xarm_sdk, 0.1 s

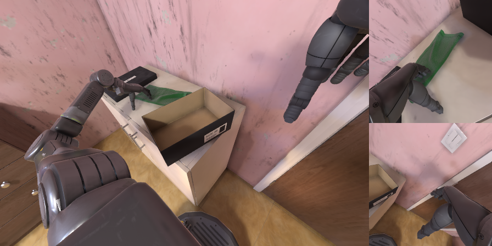R 365 52 343, 0 0 -100, 100 0 0, 96, tips 15 -12 123, 21 106 124, 4 106 125, -13 107 122, -28 104 102. L 344 653 23, 2 0 -100, -100 5 -2, 96, tips 15 9 124, 21 -102 125, 4 -102 125, -13 -102 122, -28 -102 104. Camera 130 60 484, 42 50 -76, 68 -72 -11
right.set_servo_cartesian([365.2, 52.0, 343.3, -179.9, 0.1, 90.1])
right.set_gripper_position(850)
right.move_thumb(14.9, -12.0, 123.1)
right.move_index(21.1, 105.6, 124.2)
right.move_middle(3.9, 106.3, 125.3)
right.move_ring(-12.6, 106.7, 121.6)
right.move_little(-28.2, 104.3, 102.2)
left.set_servo_cartesian([343.9, 652.6, 23.0, -179.0, 0.0, -93.1])
left.set_gripper_position(849)
left.move_thumb(14.9, 8.6, 124.1)
left.move_index(21.4, -102.2, 125.3)
left.move_middle(3.9, -102.3, 125.1)
left.move_ring(-12.8, -102.5, 121.6)
left.move_little(-27.7, -101.5, 103.7)

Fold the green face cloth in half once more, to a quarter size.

right.set_servo_cartesian([365.3, 52.1, 343.3, -179.9, 0.0, 90.1])
left.set_servo_cartesian([348.2, 650.0, 29.6, -179.2, 0.1, -92.3])
left.set_gripper_position(801)
left.move_thumb(14.9, 2.1, 125.1)
left.move_index(20.9, -98.7, 125.8)
left.move_middle(3.9, -100.2, 125.1)
left.move_ring(-12.8, -97.0, 121.6)
left.move_little(-27.7, -98.5, 105.2)
